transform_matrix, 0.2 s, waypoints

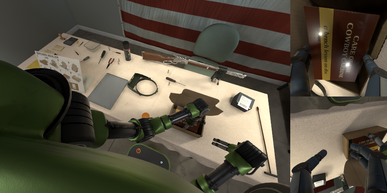R 346 -344 914, 29 25 -92, 0 96 27, 60, tips 0 -39 145, 12 38 147, -12 38 146. L 465 -147 824, 34 1 -94, -94 0 -34, 126, tips 0 72 145, 12 -75 146, -12 -75 146. Base. Head 24 60. Camera 93 25 1627, 45 20 -87, 41 -91 0
right matrix: -0.956 -0.003 0.293 0.346 0.075 0.964 0.255 -0.344 -0.283 0.266 -0.922 0.914; gripper: 0.060; thumb: 0.000 -0.039 0.145; index: 0.012 0.038 0.147; middle: -0.012 0.038 0.146
left matrix: 0.000 -0.940 0.340 0.465 -1.000 0.002 0.006 -0.147 -0.007 -0.340 -0.940 0.824; gripper: 0.126; thumb: 0.000 0.072 0.145; index: 0.012 -0.075 0.146; middle: -0.012 -0.075 0.146
base: 0.000 0.000 0.000
head: 0.420 1.048

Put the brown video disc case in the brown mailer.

right matrix: -0.956 -0.003 0.293 0.346 0.075 0.964 0.254 -0.343 -0.283 0.265 -0.922 0.914; index: 0.012 0.039 0.146
left matrix: 0.000 -0.958 0.287 0.465 -1.000 0.001 0.002 -0.147 -0.002 -0.287 -0.958 0.802; gripper: 0.115; thumb: 0.000 0.037 0.149; index: 0.012 -0.044 0.153; middle: -0.012 -0.047 0.153
head: 0.417 1.048
